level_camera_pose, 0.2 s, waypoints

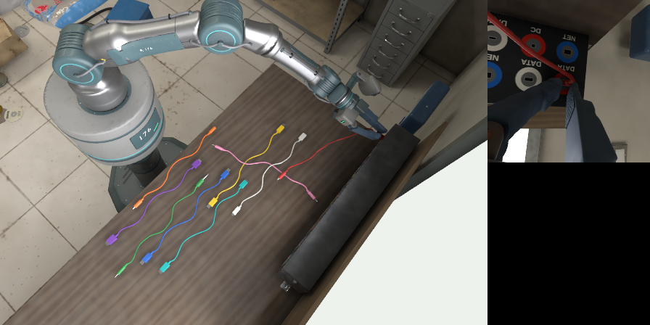R 453 947 505, 78 40 -48, 58 -17 80, 13. Base. Camera 1067, 1 92 38, 100 -1 0
R613737376578540452558483580013 B500500500

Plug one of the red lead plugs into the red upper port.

R613737376578541453558483580000
